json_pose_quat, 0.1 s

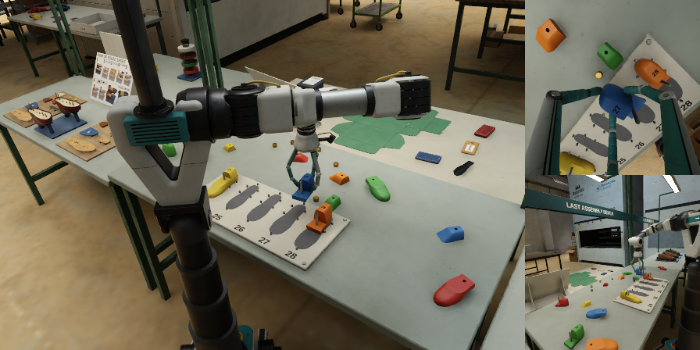R 292 -368 110, -1 0 -100, -85 53 1, 48, tips 0 -29 199, 26 16 199, -28 16 199. Base. Camera -862 -276 954, 82 4 -57, -1 -100 -10
{"arm": {"position": [0.292, -0.368, 0.110], "rotation": [0.004, 0.483, -0.876, -0.005], "gripper": 0.048, "thumb": [0.000, -0.029, 0.199], "index": [0.026, 0.016, 0.199], "middle": [-0.028, 0.016, 0.199]}, "base": [0.000, 0.000, 0.000]}

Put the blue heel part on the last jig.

{"arm": {"position": [0.274, -0.334, 0.081], "rotation": [0.006, 0.421, -0.907, -0.010], "gripper": 0.033, "thumb": [0.000, -0.018, 0.196], "index": [0.008, 0.008, 0.194], "middle": [-0.007, 0.008, 0.194]}}
